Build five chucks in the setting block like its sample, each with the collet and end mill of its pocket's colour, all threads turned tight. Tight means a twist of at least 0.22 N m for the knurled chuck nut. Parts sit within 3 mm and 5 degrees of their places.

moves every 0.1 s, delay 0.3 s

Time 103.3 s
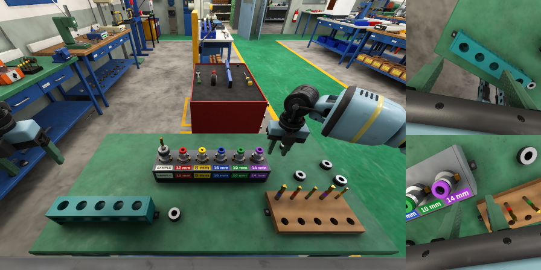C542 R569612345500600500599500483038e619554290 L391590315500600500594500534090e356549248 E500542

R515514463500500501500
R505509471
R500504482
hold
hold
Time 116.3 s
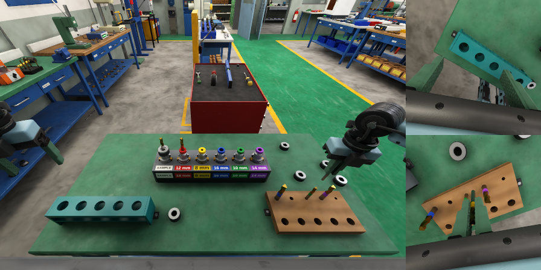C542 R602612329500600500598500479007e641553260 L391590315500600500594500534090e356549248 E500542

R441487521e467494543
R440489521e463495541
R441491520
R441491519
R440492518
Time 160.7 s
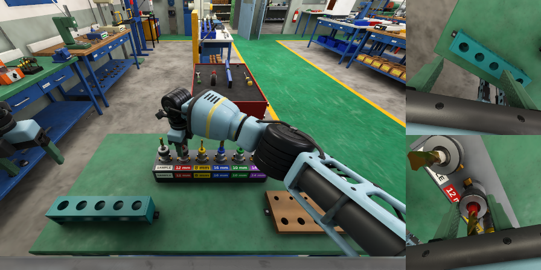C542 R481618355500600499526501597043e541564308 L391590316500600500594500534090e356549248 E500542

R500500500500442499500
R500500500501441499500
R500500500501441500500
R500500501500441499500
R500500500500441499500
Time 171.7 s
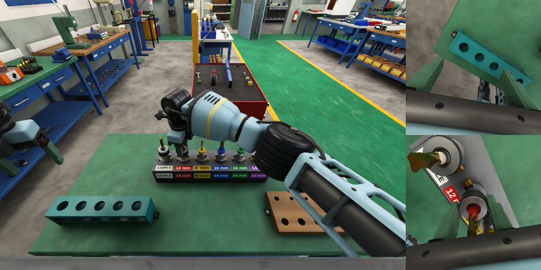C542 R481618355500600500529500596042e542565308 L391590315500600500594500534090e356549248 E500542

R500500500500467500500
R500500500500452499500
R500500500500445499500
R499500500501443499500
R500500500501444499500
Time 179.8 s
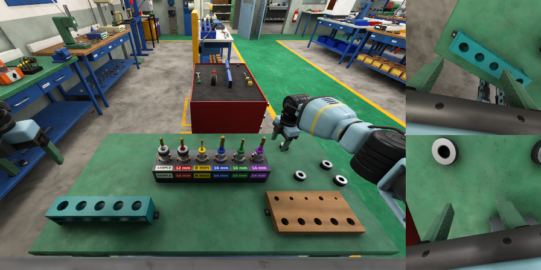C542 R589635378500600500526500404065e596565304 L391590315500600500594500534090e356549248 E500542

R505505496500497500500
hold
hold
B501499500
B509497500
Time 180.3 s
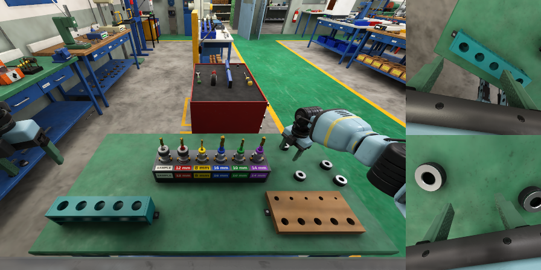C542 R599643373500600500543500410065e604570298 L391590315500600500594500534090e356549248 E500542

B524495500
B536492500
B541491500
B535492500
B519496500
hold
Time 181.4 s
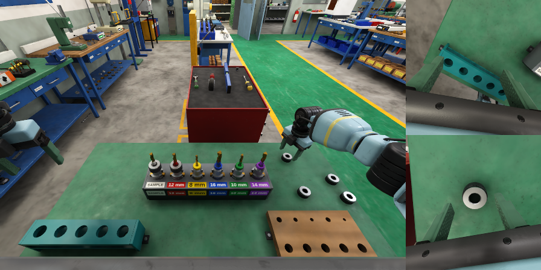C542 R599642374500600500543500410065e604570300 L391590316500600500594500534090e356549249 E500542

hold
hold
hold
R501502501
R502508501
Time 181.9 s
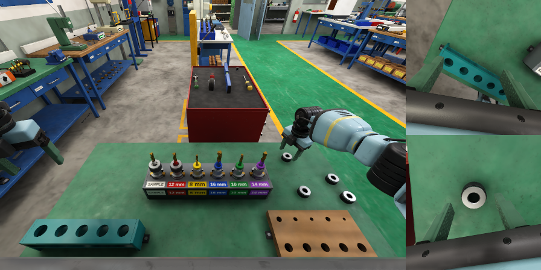C542 R599643373500600500543500410065e604570299 L391590315500600500594500534090e356549248 E500542

R503514500
R502516500
R502513500500500499468
R500507501
R500502500
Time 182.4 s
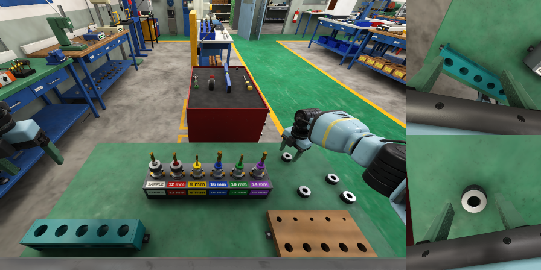C542 R600647373500600500543500410065e601572299 L391590315500600500594500534090e356549248 E500542

hold
hold
hold
hold
hold
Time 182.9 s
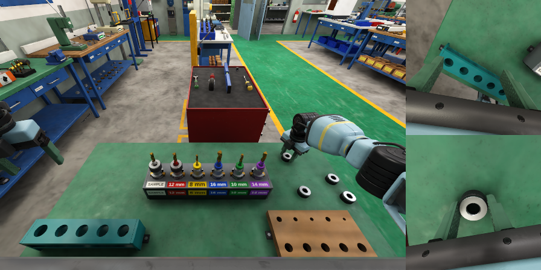C542 R600650373500600500543500410042e600573299 L391590315500600500594500534090e356549248 E500542

R500499500
hold
R499496500
R495486499500499501500
R488476498500496501500
R475468495500487500500
R463464491500477500500
R455463489500472500500
R452465488499472500500
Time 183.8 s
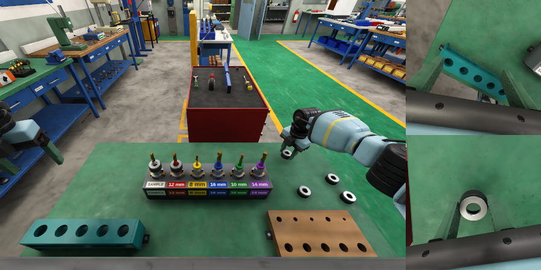C542 R596642373500600500547500412042e604570298 L391590315500600500594500534090e356549248 E500542

R450468488499472500500
R448469488499471500500
R448471487500471500500
R448472486500472500500
R447473485499472500500
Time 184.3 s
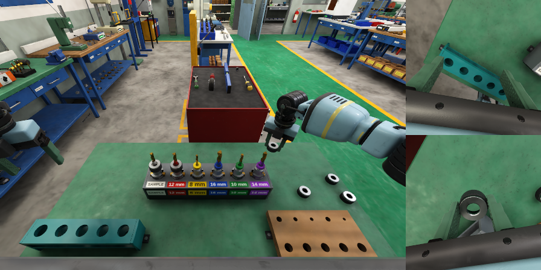C542 R571623367500600500585500447042e607562298 L391590315500600500594500534090e356549248 E500542

R447473485499472500500
R447475484500472500500
R447477483500472500500
R446479482500472500500
R446480482500472500500
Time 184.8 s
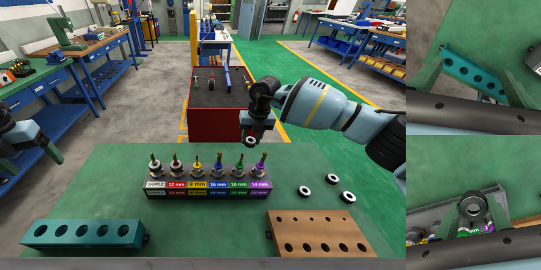C542 R543608359500600500600500499042e598556304 L391590315500600500594500534090e356549248 E500542

R447484479500472500500
R447487477500472500500
R451493474500474500500
R456498474500478500500
R468503478500486500500
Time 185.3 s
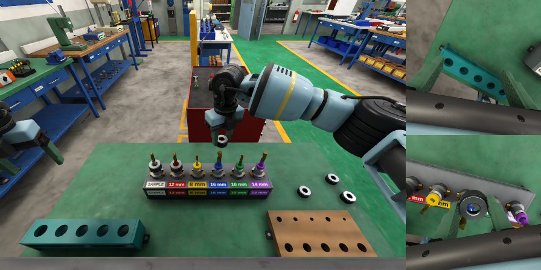C542 R514598348500600500586500550042e582550310 L391590315500600500594500534090e356549248 E500542

R481505484499493501500
R492504492499497501500
R498501498
hold
R500500500500500500500
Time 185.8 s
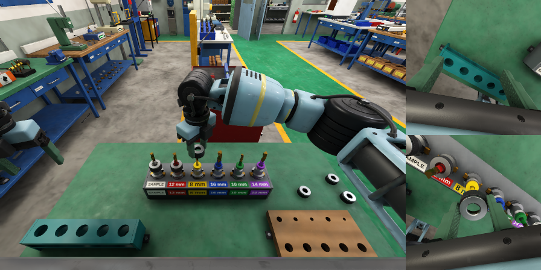C542 R496598337500600500568500573042e569550312 L391590315500600500594500534090e356549248 E500542

R500501500500498500500
R500505501501488499500
R500509502501480499500
R500512501500485500500
R500513500
R500512500
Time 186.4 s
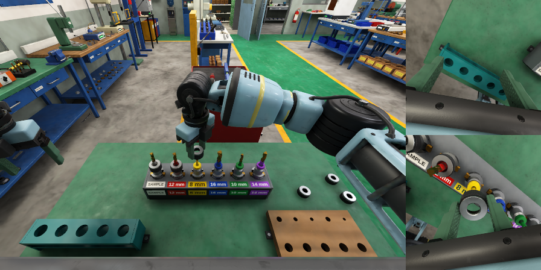C542 R495599337500600500562500579042e568551312 L391590315500600500594500534090e356549248 E500542

R500512500
R500514500
R500517500
R500518500
R500517500
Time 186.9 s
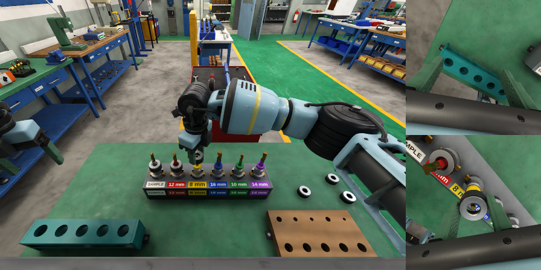C542 R495606337500600500551500586042e568554312 L391590315500600500594500534090e356549248 E500542

R500510500
hold
hold
R500502500
R500504500
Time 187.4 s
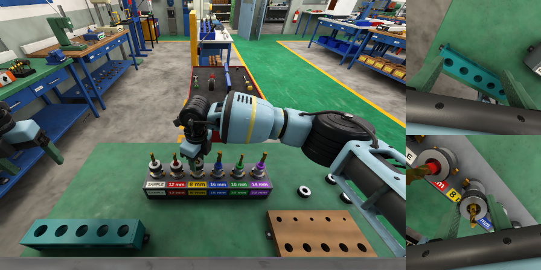C542 R495615338500600500551500586042e568559311 L391590315500600500594500534090e356549248 E500542

R500506500
R500506500500504500500
R500504500500524500500
R500502500499546500500
R500502500500556501500
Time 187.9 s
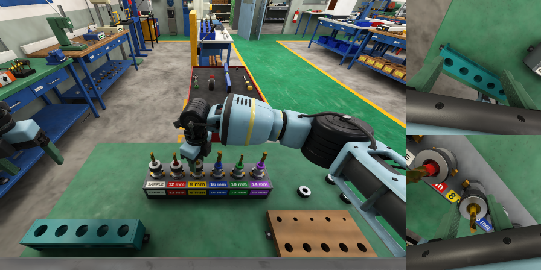C542 R495617338500600500552500586042e568559311 L391590315500600500594500534090e356549248 E500542

R500502500500558501500
R501502500499559501500
R500502500499559501500
R500502500499559501500
R500502500499560502500
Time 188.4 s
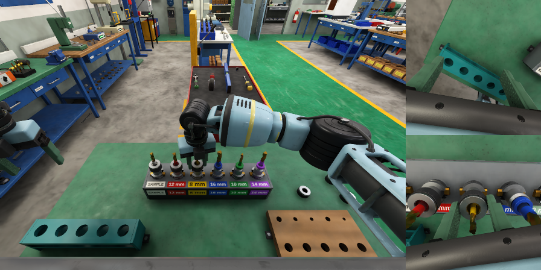C542 R495617338501600501599499514042e568561311 L391590315500600500594500534090e356549248 E500542

R500501500500559502500
R500501500500559501500
R500501500500559501500
R500501499500559502500
R500501499501559502500
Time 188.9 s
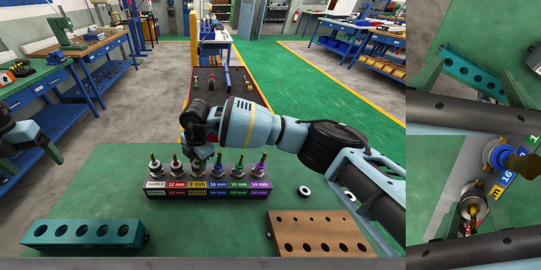C542 R496617338501600500558499419042e567564311 L391590315500600500594500534090e356549248 E500542

R500501500500559501500
R500501500500558501500
R500501500500558501500
R500501499500558500500
R499501499500558500500
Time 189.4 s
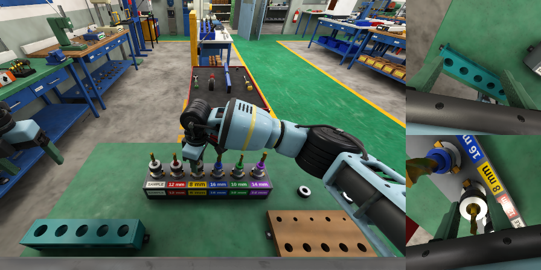C542 R496617338500600500453500412042e567567310 L391590315500600500594500534090e356549248 E500542

R499501499500558501500
R499501499499558501500
R499501500499558501500e496514496
R499501500500558501500
R499501500500558502500
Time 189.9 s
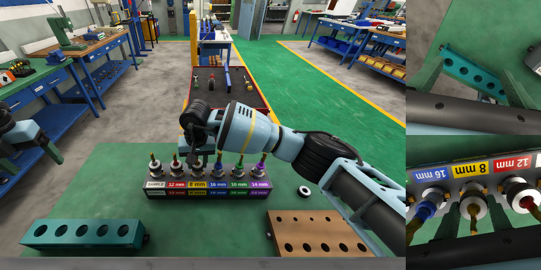C542 R496617338501600501400501502042e566571309 L391590315500600500594500534090e356549248 E500542

R499501500500558502500
R498501500500558502500
R498501500500554502500
R499501500500534502500
R499500500501512501500
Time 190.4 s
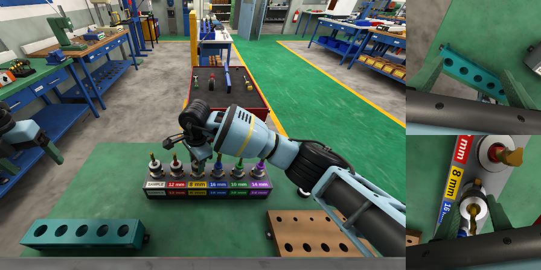C542 R495617337501600500455501589042e564577307 L391590315500600500594500534090e356549248 E500542

hold
hold
R500501500500492500511
R501501500500482500500
R502500500500465500500e509485505
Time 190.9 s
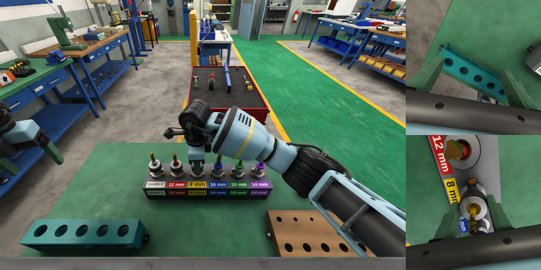C542 R495617337501600500495500600042e563581306 L391590315500600500594500534090e356549248 E500542

R501500500500450500500
R501500500501444500500
R500501500500443500500
R500499500500442499500
R500499500501443499500
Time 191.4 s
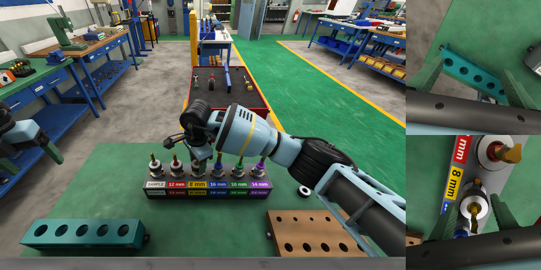C542 R496618338500600500439500579053e565576308 L391590315500600500594500534090e356549248 E500542

R500500499501442500500
R500500500500442500500
R500500500500443499500
R500500500500443499500
R500500500500442499500
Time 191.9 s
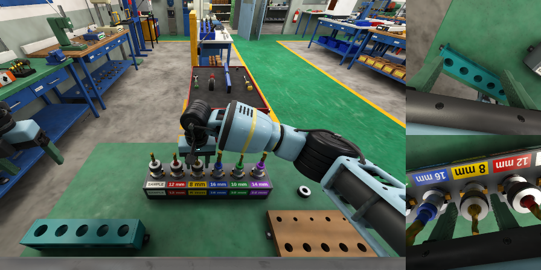C542 R496618337500600500404500472053e567569310 L391590315500600500594500534090e356549248 E500542

R501500500500442500500
R500500500500442500500
R500500500500442500500
R499500500501443500500
R500500500501443499500
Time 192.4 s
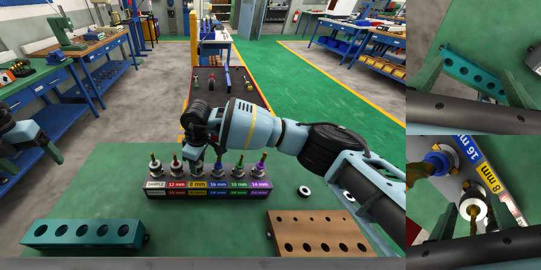C542 R496618337500600500469500405053e568566310 L391590315500600500594500534090e356549248 E500542

R500500500500442499500
R500500500500442500500
R500500500500443500500
R500499500500443499500
R500500500501442499500
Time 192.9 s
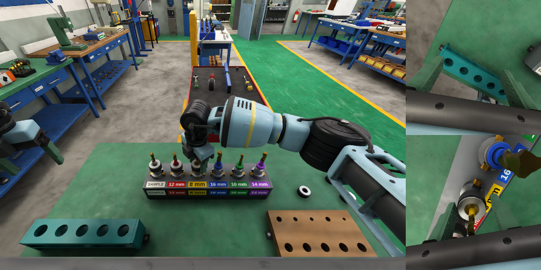C542 R496618338500600500570500429053e568562311 L391590315500600500594500534090e356549248 E500542

R500500500501448500481
R501500500500478500500
R501500500499512500500
R501500500499538500500
R501500500500553500500
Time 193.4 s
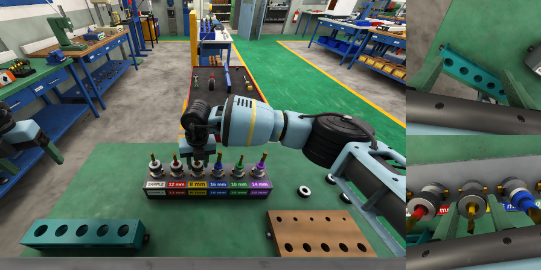C542 R496617337500600500598500519043e569560311 L391590315500600500594500534090e356549248 E500542

R501501500500558500500
R501501500499559500500
R501501500499559500500
R501501500500559500500e500509499
R501501500500560501500
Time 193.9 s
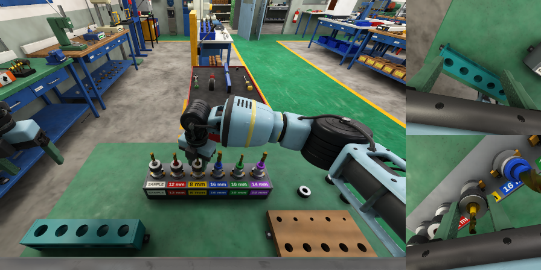C542 R496617337500600500582500442042e568561311 L391590315500600500594500534090e356549248 E500542

R502501499500559501500
R502501499499559501500
R501501499499559500500
R501501499499559500500
R501501499499559500500
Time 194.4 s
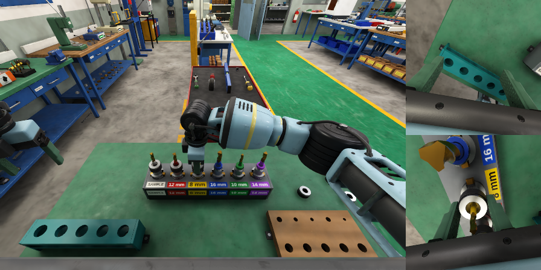C542 R496617337499600501475500403042e568565310 L391590315500600500594500534090e356549247 E500542

R501501499499558501500
R501501499499559501500
R501501499499559500500
R500501499499558500500
R500501499499559500500
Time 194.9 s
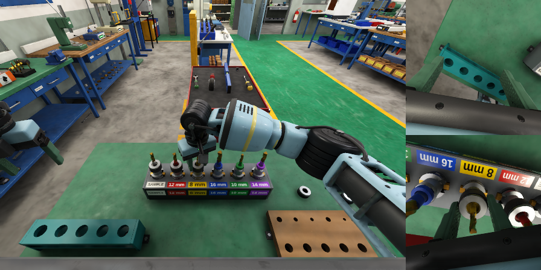C542 R496617337500600500402500478042e568569309 L391590315500600500594500534090e356549247 E500542

R500501499500559501500
R500501499500558501500e497514496
R500501499499558501500
R499501499499558501500
R499501499500554501500
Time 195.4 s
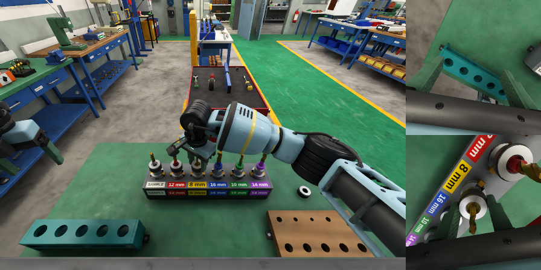C542 R496618337500600501428500569042e567572309 L391590315500600500594500534090e356549248 E500542

R499501500500534501500
hold
hold
hold
R499500500501492500511
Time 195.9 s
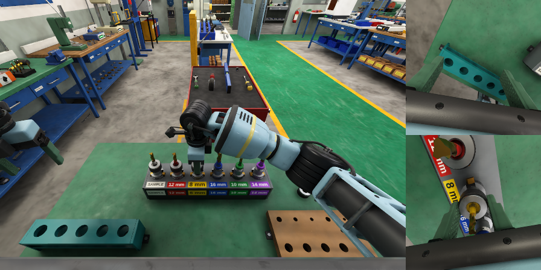C542 R496618337500600500505500600042e565578307 L391590315500600500594500534090e356549248 E500542

R499500500501482500500
R500500500501465500500
R501500500500450499500
R501500500500443499500
R500500500500441500500
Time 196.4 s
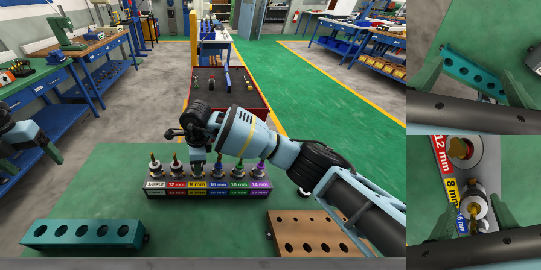C542 R496618337500600500485500599053e565577307 L391590315500600500594500534090e356549248 E500542

R500500500501441500500
R500500500501441499500
R500500500500441499500
R500500500500441499500
R500500500500441500500
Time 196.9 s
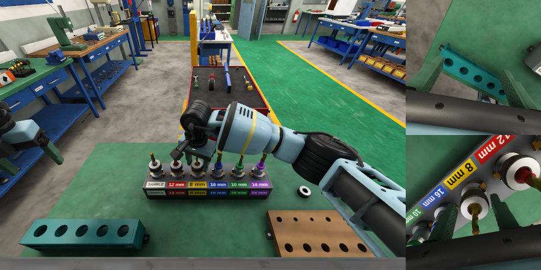C542 R496618337500600500406500534053e567572309 L391590315500600500594500534090e356549248 E500542

R500500500500441500500
R501500500501442500500
R500499500501441500500
R500500500500441499500
R499500500500441499500
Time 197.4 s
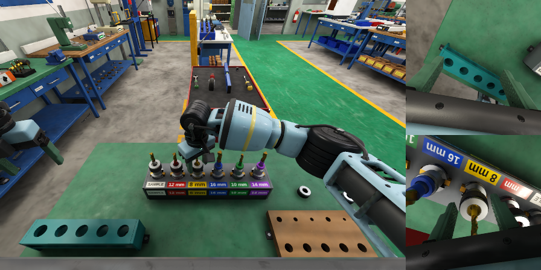C542 R496618337500600500436500423053e568566310 L391590315500600500594500534090e356549248 E500542

R500500500500441499500
R500500499500441500500
R500500500500442500500
R500500500501441500500
R500500500501441499500
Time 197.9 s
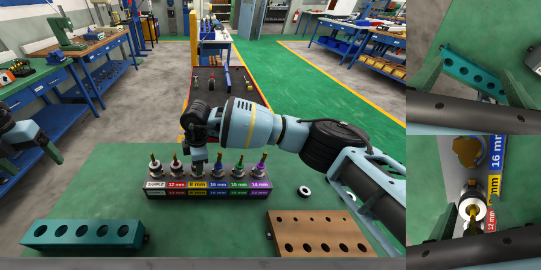C542 R496618337501600500530500405053e568563311 L391590315500600500594500534090e356549248 E500542

R500500500500441499500
R500500500500441499500
R500499500500447500480
R500500500500478500500
R500500500500512500500
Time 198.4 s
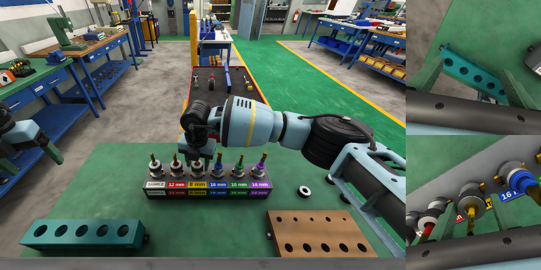C542 R496618337500600500599500485053e568560311 L391590315500600500594500534090e356549248 E500542

R501501500500538500500
R501501500500552501500
R501501500499557501500e500509498
R501501500499558501500
R501501500499558500500
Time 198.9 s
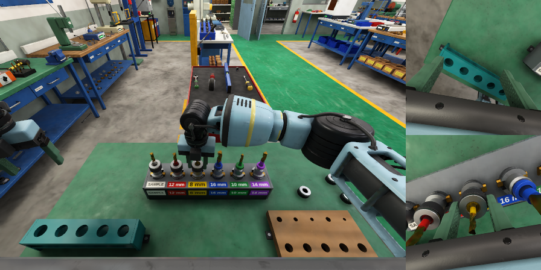C542 R496617337500600500598500481042e568560311 L391590315500600500594500534090e356549248 E500542

R501501500500559500500
R501501499500559500500
R502501499499558501500
R502502499499558501500
R501502499499559500500
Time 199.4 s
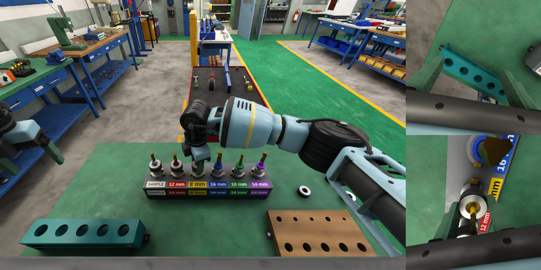C542 R495618338500600500529500404042e568563311 L391590315500600500594500534090e356549248 E500542

R501502499499558500500
R501502499499558500500
R501502499499559501500
R501502499499559501500
R501502499499558501500
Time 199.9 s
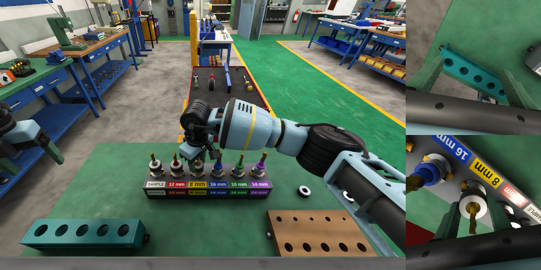C542 R496618338500600500421500439042e568567310 L391590315500600500594500534090e356549248 E500542

R500502499499558501500
R500502499499558501500
R500502499499558501500
R499501499500558501500e497514496
R499501499500559501500
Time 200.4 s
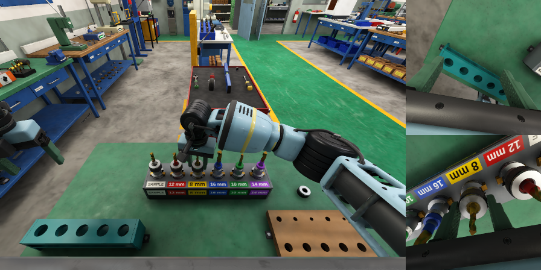C542 R496618338500600500405500532042e567570309 L391590315500600500594500534090e356549248 E500542

R499501499500559501500
R499501499500554501500
R499501500500533501500
R499501500500512501500
hold
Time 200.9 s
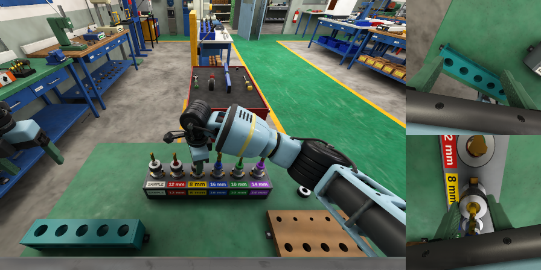C542 R496618338501600500485500599042e565576308 L391590315500600500594500534090e356549248 E500542

hold
R499501500500492500511
R499501500500482500500
R500500500501465500500
R501500500501450500500
